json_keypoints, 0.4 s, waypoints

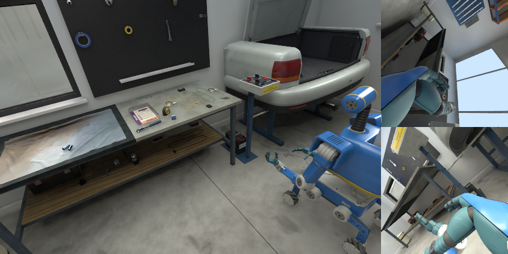R 346 46 98, 12 99 1, 99 -12 0, 96, tips 15 -12 123, 21 106 124, 4 106 125. L 452 245 141, -1 0 100, -51 -86 0, 33, tips 15 -23 125, 24 -70 125, 7 -71 125. Base. Camera -396 1377 1262, 77 -37 -52, -49 -87 -10
{"right": {"points": [332.2, -73.4, 96.8, 288.8, 52.6, 97.8, 404.0, 38.9, 97.3], "thumb": [14.9, -12.4, 122.7], "index": [21.2, 105.9, 123.7], "middle": [3.8, 106.1, 125.5]}, "left": {"points": [452.2, 245.6, 21.2, 438.2, 222.7, 141.1, 464.8, 268.0, 141.4], "thumb": [14.6, -22.9, 124.6], "index": [23.9, -70.2, 125.3], "middle": [6.7, -70.7, 125.5]}, "base": [0.0, 0.0, 0.000]}

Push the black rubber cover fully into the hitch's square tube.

{"right": {"points": [332.1, -73.0, 97.1, 288.7, 53.0, 97.7, 403.9, 39.3, 97.3], "index": [21.2, 106.3, 124.8]}, "left": {"points": [452.2, 246.1, 20.9, 438.1, 223.1, 140.8, 464.9, 268.7, 141.0], "thumb": [14.8, -23.0, 124.6], "index": [24.3, -70.4, 125.6], "middle": [6.7, -70.6, 125.5]}, "base": [1.6, 131.9, 0.000]}
